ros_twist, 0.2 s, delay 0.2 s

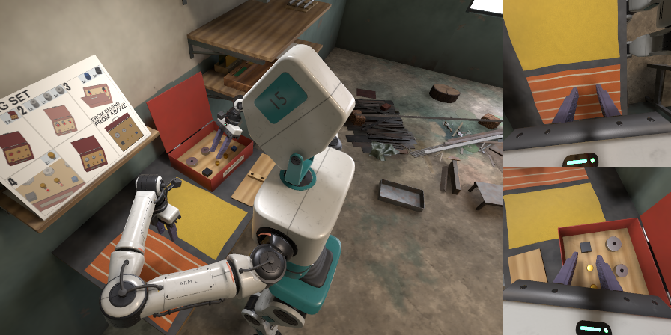R 519 -235 131, 23 47 -85, 90 -43 1, 45. L 419 214 173, -1 1 -100, -100 2 1, 45. Base. Camera -41 510 1039, 30 -60 -74, -88 -47 3

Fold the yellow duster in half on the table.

right_twist: {linear: {x: -0.043, y: 0.154, z: -0.001}, angular: {x: -0.53, y: 0.17, z: 0.42}}
right_gripper: {position: 0.045}
left_twist: {linear: {x: 0.057, y: -0.075, z: -0.079}, angular: {x: 0.01, y: -0.02, z: -0.05}}
left_gripper: {position: 0.045}
cmd_vel: {linear: {x: 0.000, y: 0.000}, angular: {z: 0.00}}
